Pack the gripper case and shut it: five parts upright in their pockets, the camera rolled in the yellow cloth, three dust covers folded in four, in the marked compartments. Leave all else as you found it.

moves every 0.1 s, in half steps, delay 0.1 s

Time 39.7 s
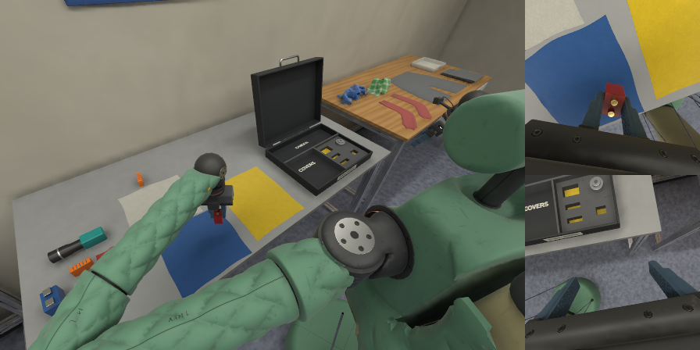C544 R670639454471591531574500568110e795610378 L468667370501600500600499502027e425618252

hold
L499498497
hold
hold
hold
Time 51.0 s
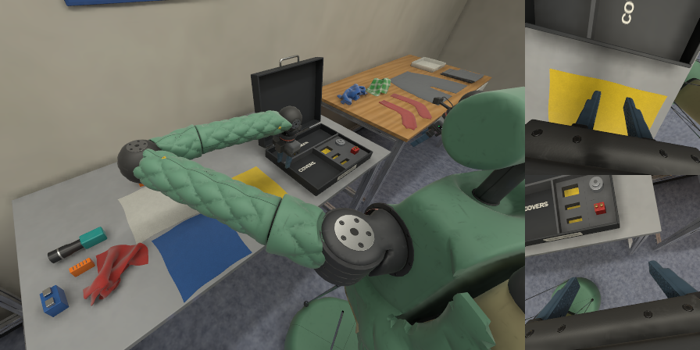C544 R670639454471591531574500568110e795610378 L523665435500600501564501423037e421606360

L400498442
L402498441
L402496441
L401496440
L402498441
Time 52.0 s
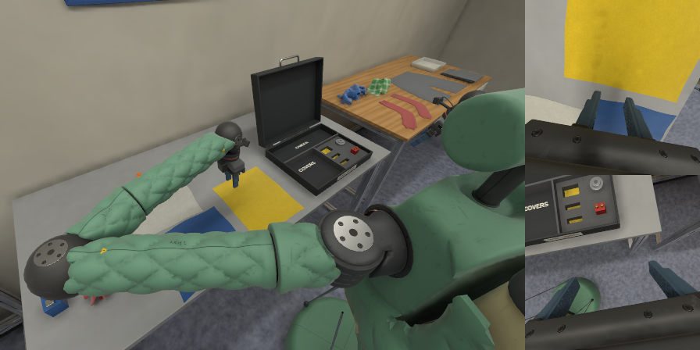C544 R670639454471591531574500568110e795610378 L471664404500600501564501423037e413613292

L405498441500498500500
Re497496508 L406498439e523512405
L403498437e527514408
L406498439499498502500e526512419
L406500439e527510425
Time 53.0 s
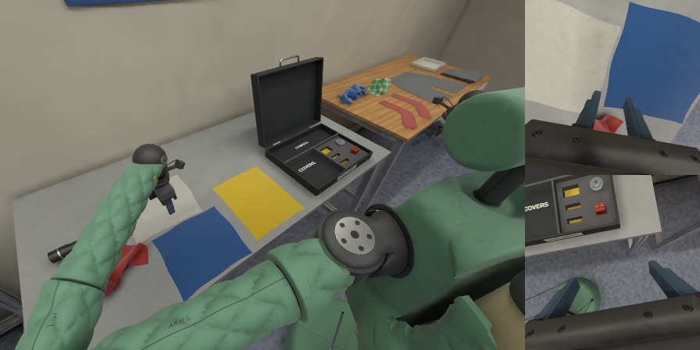C544 R669639454471591531574500568110e795609378 L421665372500600500565500424037e428618246

L407498437e523506460
L407498437e521508468
L406498436499498502500e519504472
L407500437e515504477
L406500436e513498480
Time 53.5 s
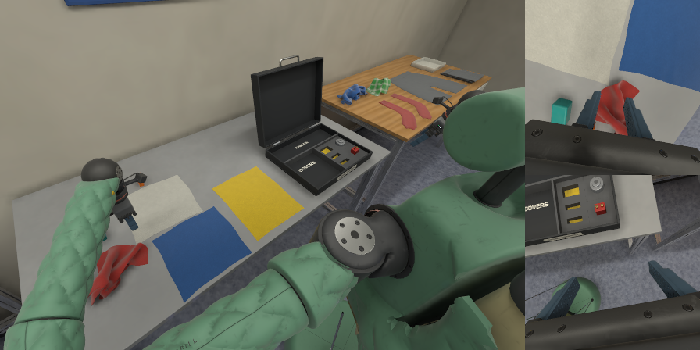C544 R669639454471591531574500568110e795609378 L396666356501600500566499425037e434620236

L406498436e511498483
L409498438e509498487
L407498437500498500500e507498490
L409502438e502498497
L424520448e500500500
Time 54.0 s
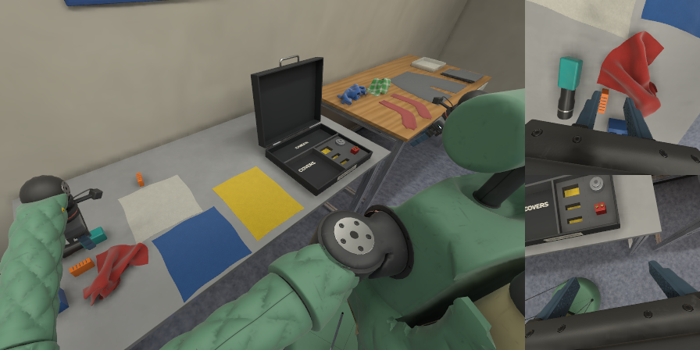C544 R669639454471591531574500568110e795610378 L373666341501600500567499426037e436620233

L444540461e498502503
L469544478e498502503
L489536491e498504503
L499518497
hold
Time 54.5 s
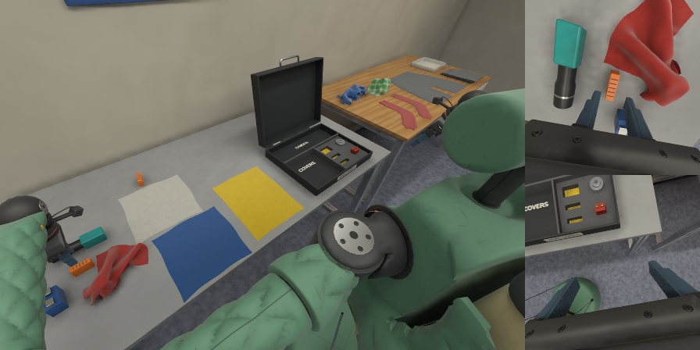C544 R669639454471591531574500568110e795610378 L362676334501600500567499426037e437620233

hold
L503496499
hold
L504498501
L507496500
L507496500
hold
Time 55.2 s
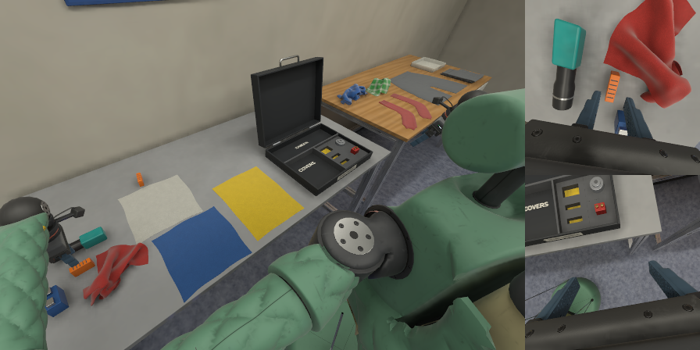C544 R669639454471591531574500568110e795610378 L363676334501600500567499426037e437620232

hold
hold
L501502498
L501512498
L501526498501498503500
L500536500
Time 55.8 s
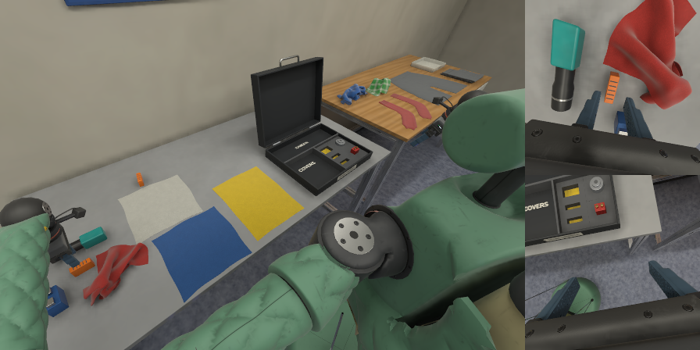C544 R669639454471591531574500568110e795610378 L363679334501600500567499426037e437620233

L501542498e496506507
L500542500e496506507
L501532498e496506507
L501518498
hold
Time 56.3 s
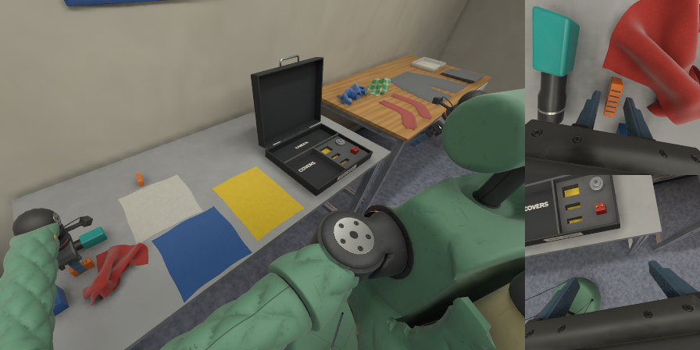C544 R669639454471591531574500568110e795610378 L362689334500600500568500426037e436621233

L503498499
L503496499
hold
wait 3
L501494498
hold
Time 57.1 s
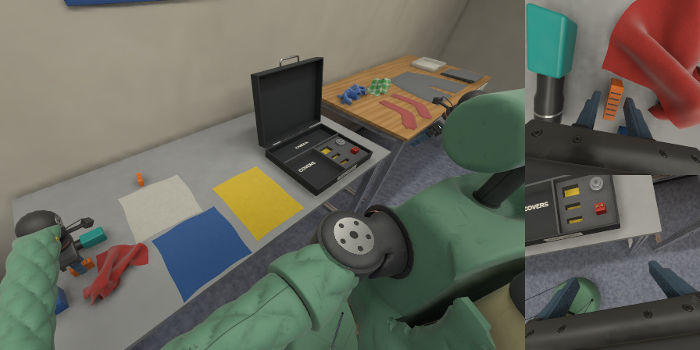C544 R669639454471591531574500568110e795610378 L362690334500600500568500426037e436621233

L501496498
hold
hold
L503496499500500500494
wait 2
L502496497502500501494
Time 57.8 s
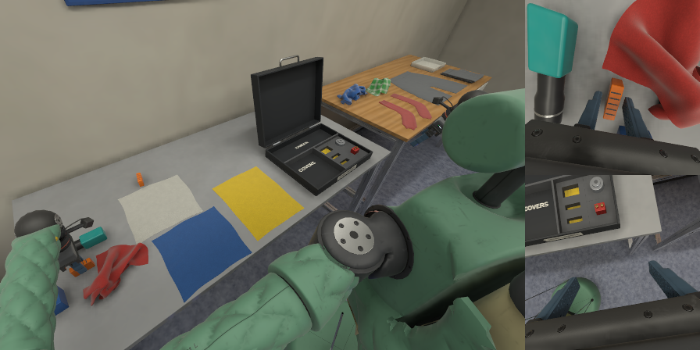C544 R669639454471591531574500568110e795610378 L362690334500600500568500426031e436621233

hold
L501496498500500500494
hold
L503496499500500500494
hold
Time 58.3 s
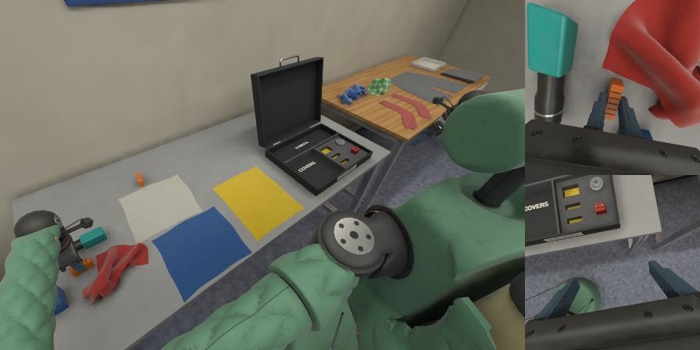C544 R669639454471591531574500568110e795610378 L362690334500600500568500426017e437621233

hold
L501496498
L501496498500500500494
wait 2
L503474499
L503446499e500498500
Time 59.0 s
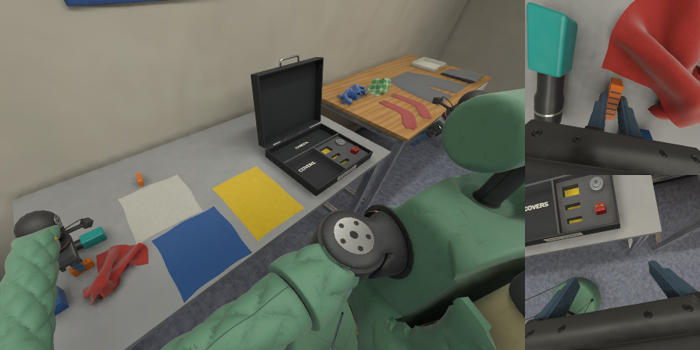C544 R669639454471591531574500568110e795610378 L362689334500600500568500426017e437621233

L508416503e500498500
L518400509e500498500
L543412526e498496503
L570438543e495498508
L587466554e493496507
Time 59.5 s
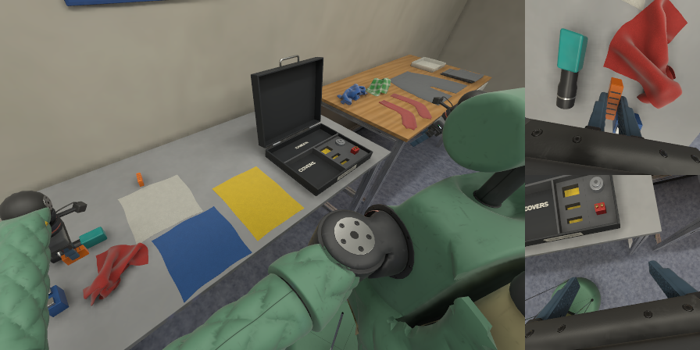C544 R669639454471591531574500568110e795609378 L368669338499600500568501426017e437620232

Re498506506 L593486558e491498511
L597494561e489502517
L600492563e486496522
L598498559e484498525
L599496560e479498532
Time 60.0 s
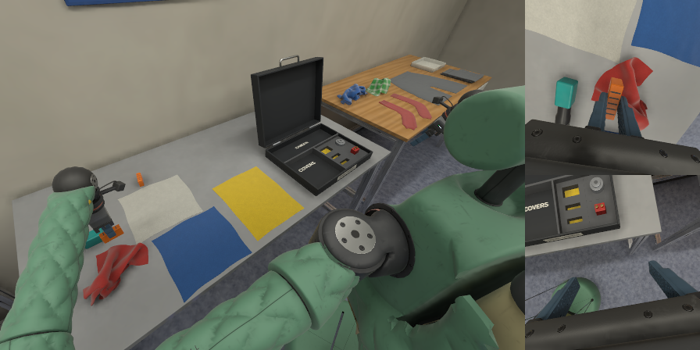C544 R669639454471591531573500568110e795609378 L390666352499600500568500426017e435620235

L597492563e476494537
L597498561e475494539
L597494561e472492546
L596496558e471492552
L597494561e468492560
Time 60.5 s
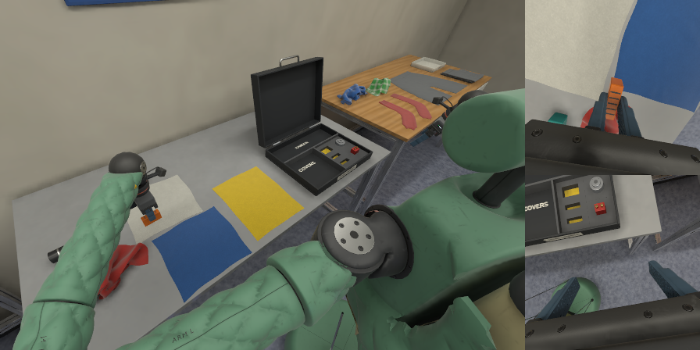C544 R669639454471591531574500568110e795610378 L415666368499600500568500426017e430619243

L598494562e466492566
L598494562e465494575
L597496561
L596496558
L596496558
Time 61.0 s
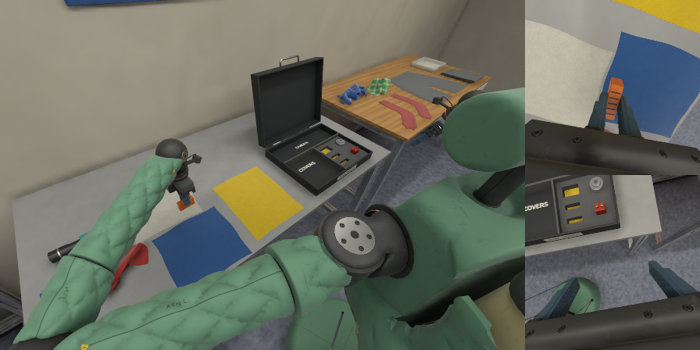C544 R669639454471591531574500568110e795609378 L442666386499600500568500426017e420616264

L599494560
L596496558
L598496559
L595496559
L596496558
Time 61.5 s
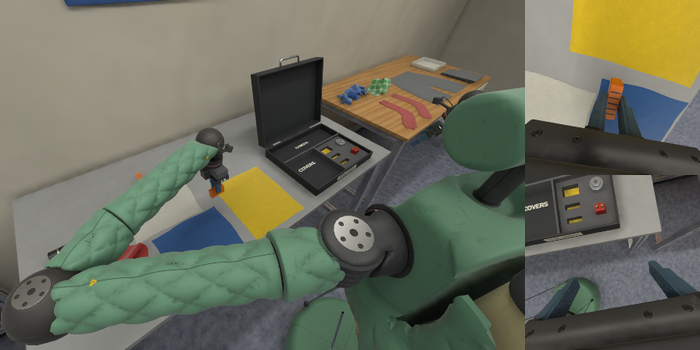C544 R669639454471591531574500568110e795609378 L465666401499600500568500426017e414613286

L596498558
Re498500506 L598498559e495484635
L598498559500502500500
L596496558
L596498558
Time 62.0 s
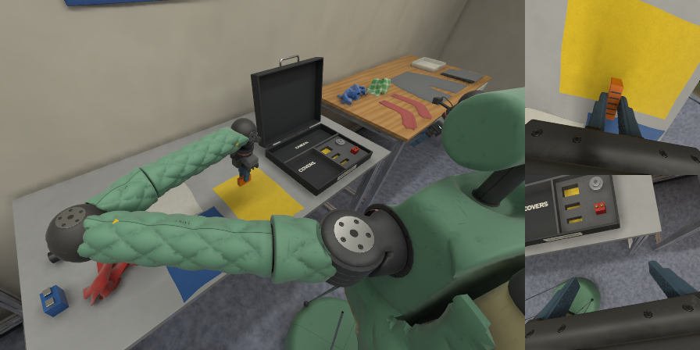C544 R670639454471591531574500568110e795610378 L493666418499600499567500426017e412610325

L596498558e525488638
L595498555e529484631
L595498555503502499500
L597500556
L596500558
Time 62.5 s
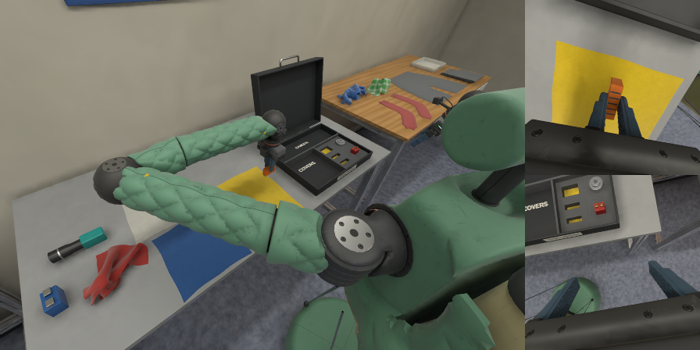C544 R670639454471591531574500568110e795610378 L516666432499600500567501426017e418607353

L596500558e559496626
L595500555e561490616
Re496500509 L594498554501502498500
L594500554
L594496557
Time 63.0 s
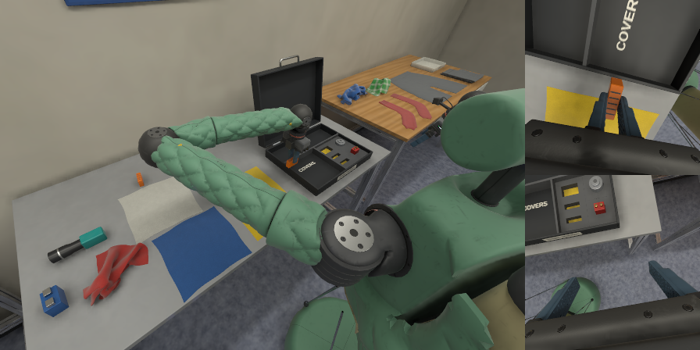C544 R670639454471591531574500568110e795610378 L544667449499600500566500425017e437604389

L594504554
L594500557
L596500558500502500500
L596500558
L594500554e588502577
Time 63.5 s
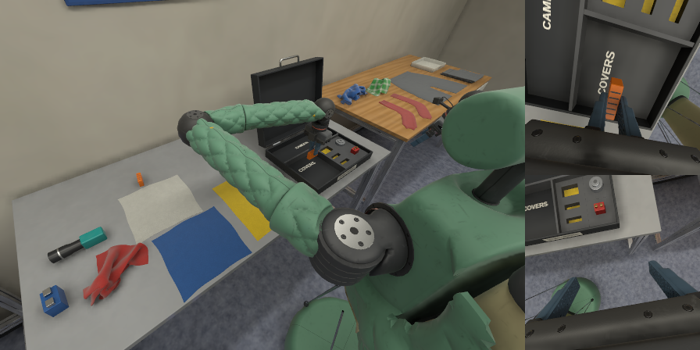C544 R670639454471591531574500568110e795610378 L570668465499600499565500424017e458605413

L594500554503502499500e592500572
L594500554
L591502554
L581516548
L564532537
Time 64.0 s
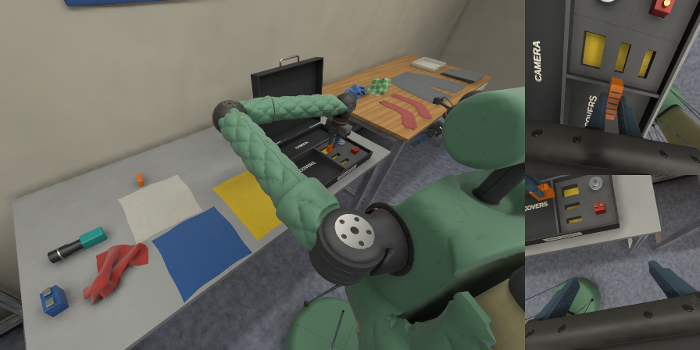C544 R670639454471591531574500568110e795610378 L595669480499600500565500424017e482606429

L538544522
L513546509
L500542500
L498530496
L499514497
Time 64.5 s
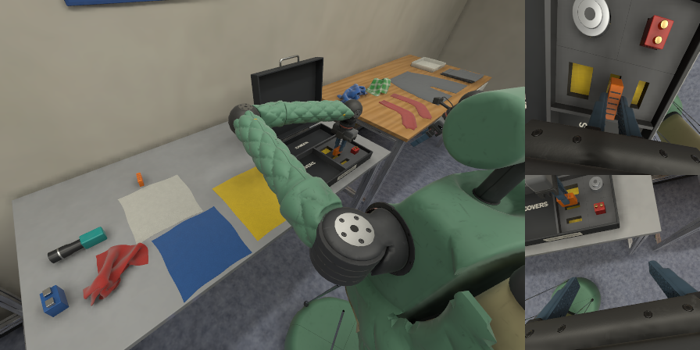C544 R670639454471591531574500568110e795610378 L602680484499600500565500424017e487613432

hold
hold
hold
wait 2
L497496498
L495498497
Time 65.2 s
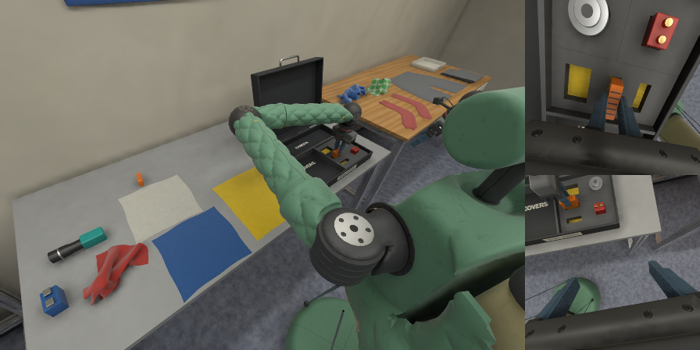C544 R670639454471591531574500568110e795610378 L602682484499600500565501424017e487613433

L495498497
hold
hold
L499498497500502500500
hold
L501504498
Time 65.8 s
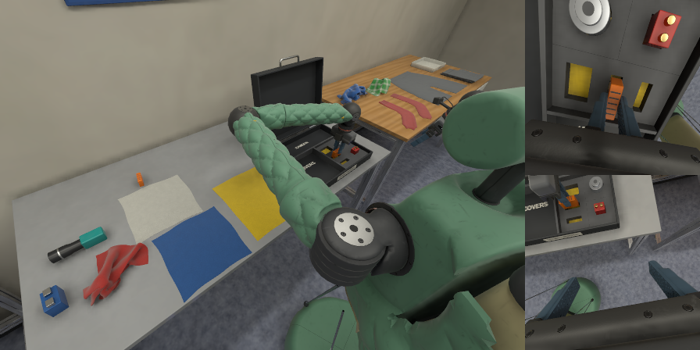C544 R670639454471591531574500568110e795610378 L602682484499600500564501423017e487613432

L501508498
L499512497
L497512498
L497512498
L498510499
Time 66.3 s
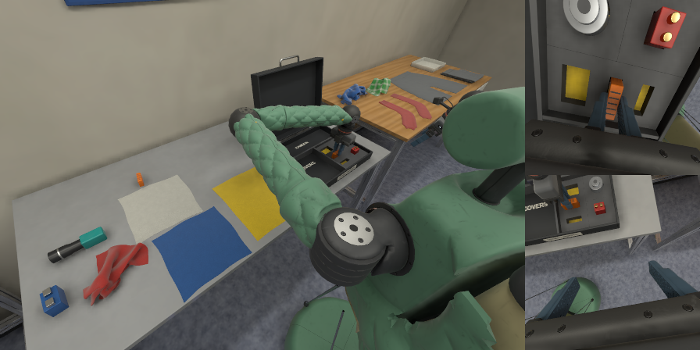C544 R670639454471591531574500568110e795610378 L602685484499600500564500423017e487615432

L499508497
L499504497
hold
hold
L498498499500500500511
hold
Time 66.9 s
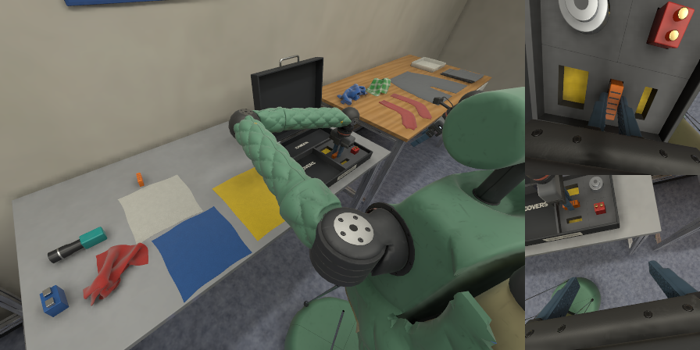C544 R670639454471591531574500568110e795610378 L602687484499600500564501423017e487616432

hold
L499498497
hold
hold
hold
L498474499
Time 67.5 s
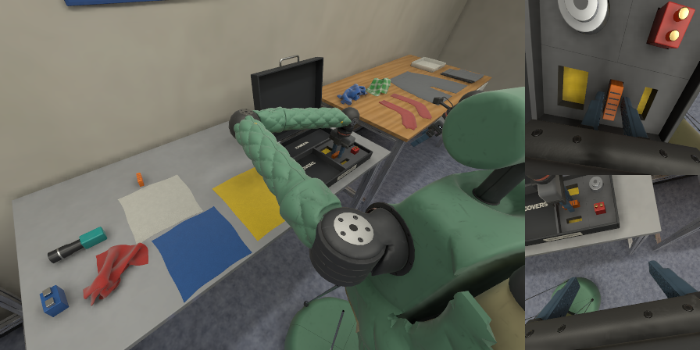C544 R670639454471591531574500568110e795610378 L602688484499600500564501423028e487616433

L497448498e504476505
L488420492e497456498
L476408482
L449422469500494500500
L421446456500488500500
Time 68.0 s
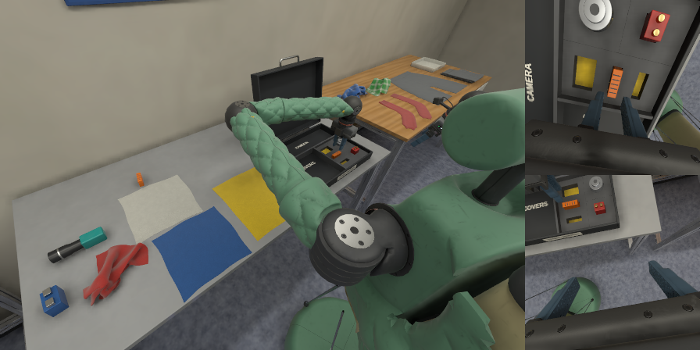C544 R670639454471591531573500568110e795610378 L596670481499600501565501424028e481606429

L405476448498486499500
L402490446498486499503
L402496446500486500500
L400496444500486500500e419498433
Re498494506 L403494444500486500500
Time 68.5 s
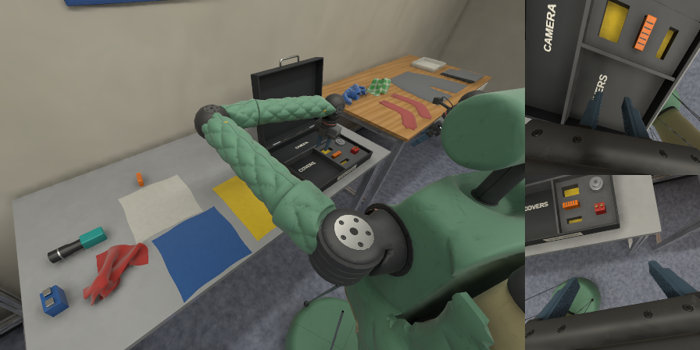C544 R670639454471591531573500568110e795610378 L574666469500600501573501432031e462605416

L405494445500486500500
L402494446499486502500
L398498443497486501500
L399494446498488499500
L399494446500488500503
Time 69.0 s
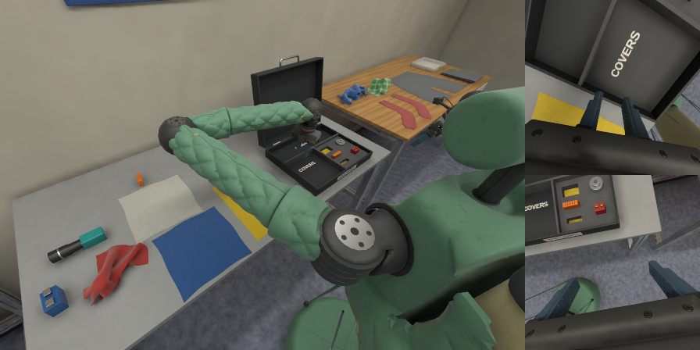C544 R670639454471591531573500568110e795610378 L545665453500600500582500443031e437605389

L400494449500486500500
L400494452500486500500e445502402
L396496454499486502500
L395496456499486502500
L393498459498486499500
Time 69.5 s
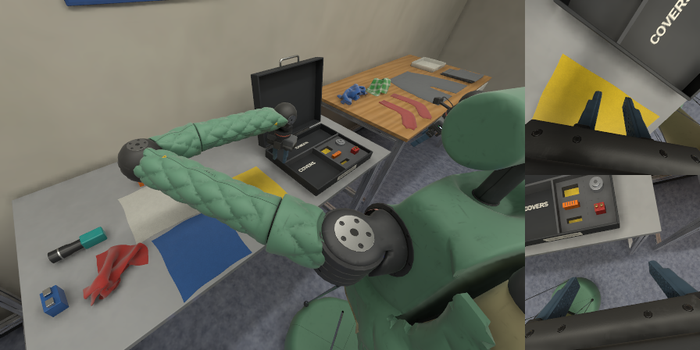C544 R670639454471591531574500568110e795610378 L519665442500600500588501453034e422606361

L391496462500486500500
L390496467500486500500e470508399
L394498469500486500500e477504406
L392498472500482500500e482504410
L389498476500480500500
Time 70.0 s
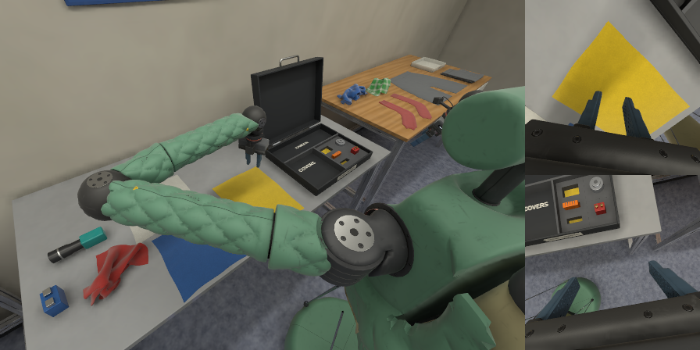C544 R670639454471591531574500568110e795610378 L494665434500600500593500464034e414608338

L392496480499478502500
L392498482499478502500
L387498486500476500500
L390498490500476500500
L388498492501476503500
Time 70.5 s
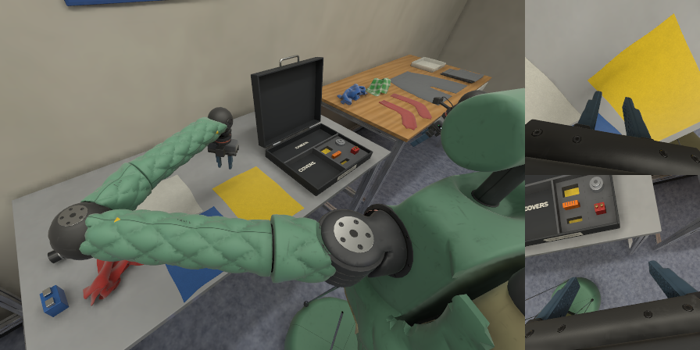C544 R670639454471591531574500568110e795610378 L461664430501600500599499486034e412611313

L392500494501478503500e502500468
L391498498500478500500e500496474
L392498501500478500500
L390500505502478501500
L391500506501478503500
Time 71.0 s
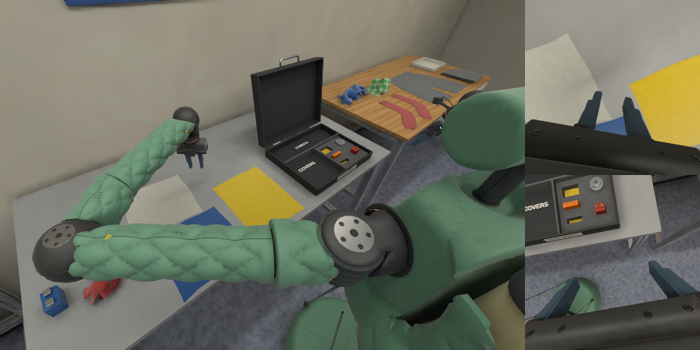C544 R669639454471591531574500568110e795610378 L435665429501600500600499504034e412611305

L389498506501478503500
L393498507499478502500
L390498507500478500500
L392498508502478501500
L390498507501478503500
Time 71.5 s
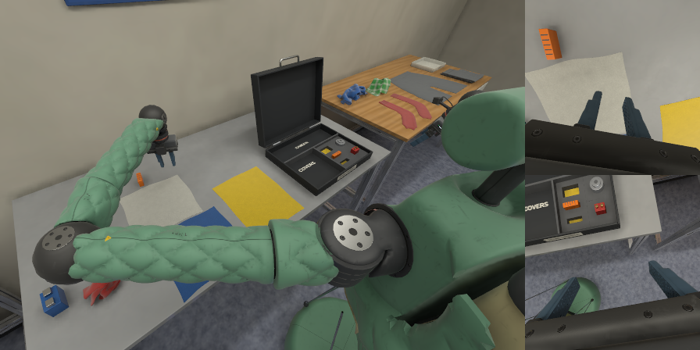C544 R669639454471591531574500568110e795610378 L403666432501600500596499527034e412612305

Re497500508 L393498507501478503500e498494532
L395498508501478503500e499492538
L396500509501478503500
L412522507499482502500
L436540503502486501500
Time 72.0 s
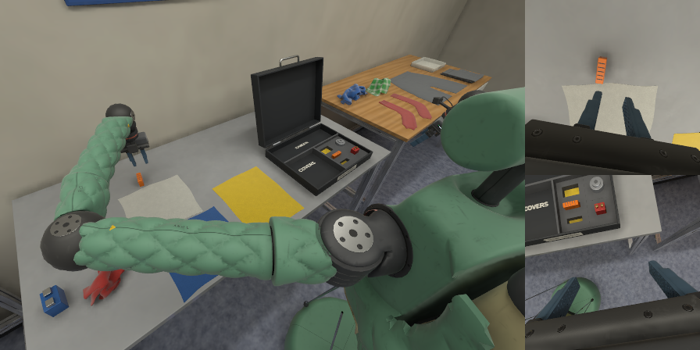C544 R669639454471591531574500568110e795610378 L375668434501600500589500545034e412611313

L465546503
L490536501501498503500
L503518499
hold
hold
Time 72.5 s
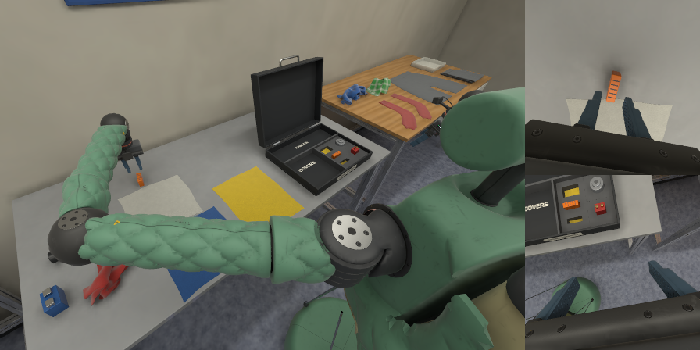C544 R669639454471591531574500568110e795610378 L370676434500600500588500548034e412613314

L503496499
hold
hold
L506496499
L507494500
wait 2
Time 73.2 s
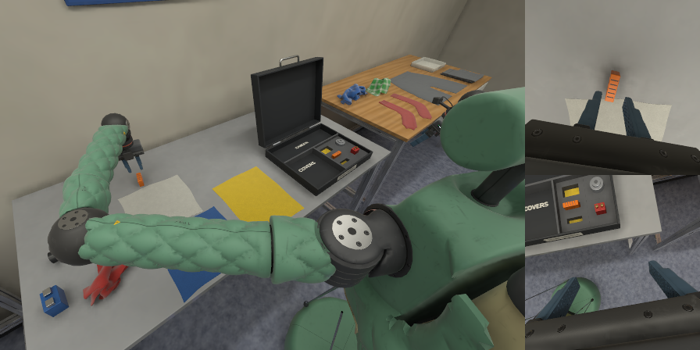C544 R669639454471591531574500568110e795610378 L371676435500600500588500548034e412613314

hold
L503504499
L503512499
L501526498
L501536498
L501542498
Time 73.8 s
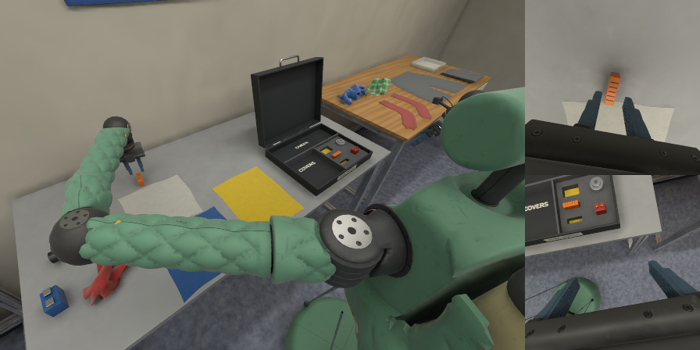C544 R669639454471591531574500568110e795610378 L371682435500600500588500548034e412614315

L503540499
L503530499
L501516498
L502506497500498500500
hold
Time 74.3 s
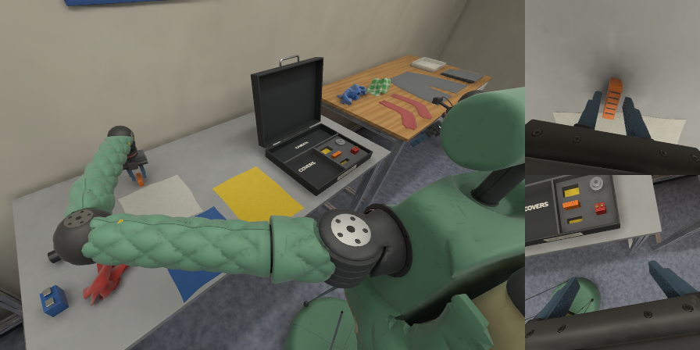C544 R669639454471591531574500568110e795610378 L371690434500600500588500548034e412615316

L503496499500500500500
hold
L503496499500500500494
hold
L501494498500500500494
L501494498500500500494
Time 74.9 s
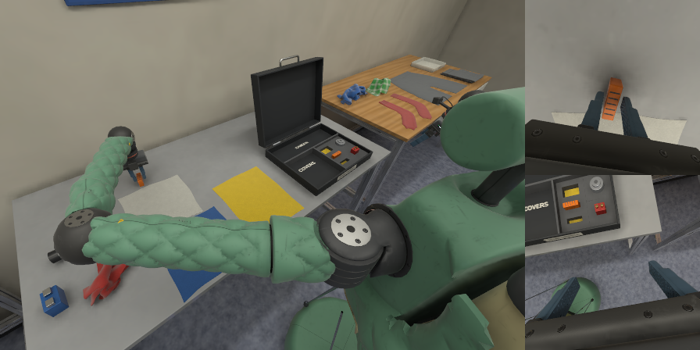C544 R669639454471591531574500568110e795610378 L371690435500600500588500548025e412615316

L501496498500500500494
L503496499500500500494
L503496499500500500494
hold
L502496497500500500494
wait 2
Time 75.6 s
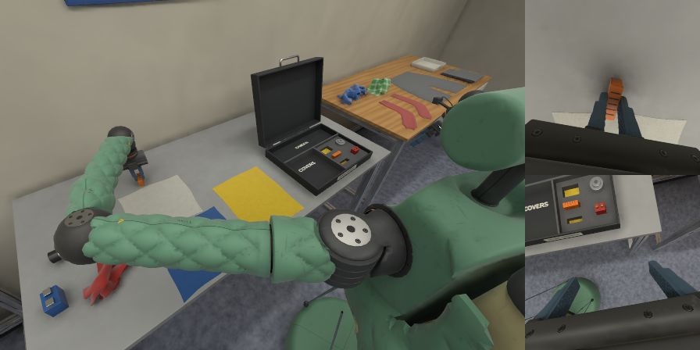C544 R669639454471591531574500568110e795610378 L371690434500600500588500548017e412615316

hold
L503474499
L503448499
L508416498e499482502
Re497494508 L519400496500502500500e499478497
L547408495500508500500
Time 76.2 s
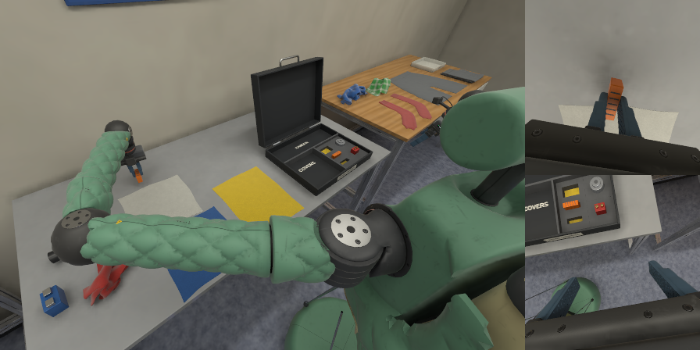C544 R669639454471591531574500568110e795609377 L371679434500600500588500548017e412612314

L575432491500516500500
L598462490500520500500
L606484491500522500500
L612496489498522499500
L615496489499522497500
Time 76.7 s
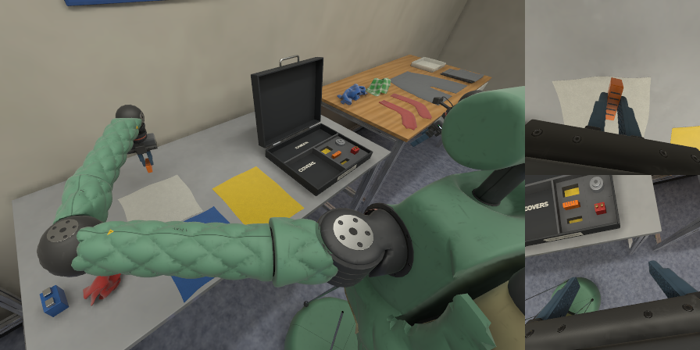C544 R669639454471591531574500568110e795609378 L393667432499600500594501534017e412612306

L612494489501522498500
L615494489500522500500
L610496488498522499500
L612496489499522497500
L614496490501522498500
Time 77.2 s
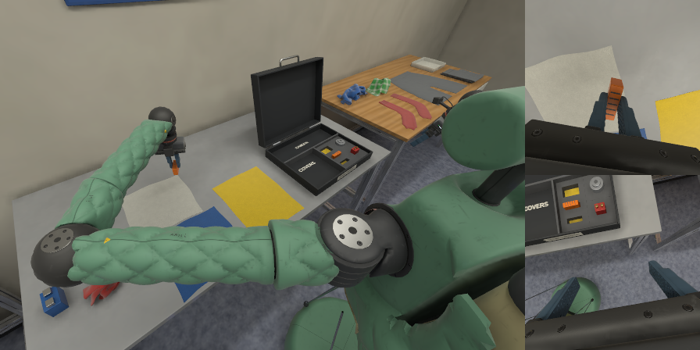C544 R669639454471591531574500568110e795609378 L422666430499600500599501515017e412612304

Re497500508 L612494489500522500500e500494519
L614496490498522499500e500492526
L613494495499522497500
L612496497501522498500
L611496498500522500500
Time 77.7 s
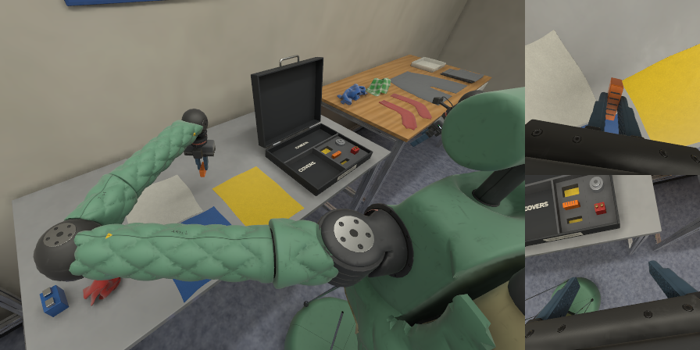C544 R670639454471591531574500568110e795610378 L451666428500600500600500495017e412611308

L612496501500522500500
L612496504498522499500e501492565
L613498507501522498500e506490575
L610496510501522498500e507492581
L609498512500522500500e510492590
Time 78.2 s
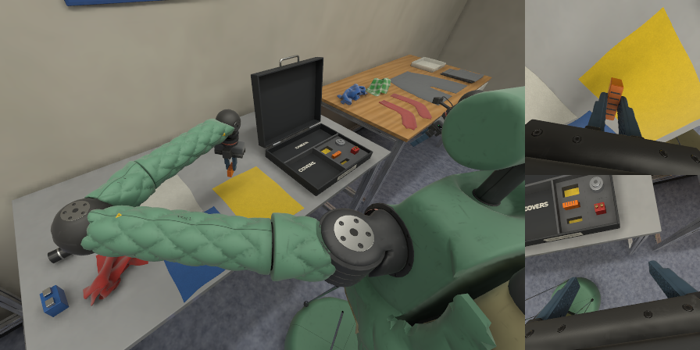C544 R670639454471591531574500568110e795610378 L477666429500600500597500477017e412610320

L611496513500522500500e515488598
L607498515500518500500
L609498519501516498500
L607498522499514497500
L606498524498512499500e534490613
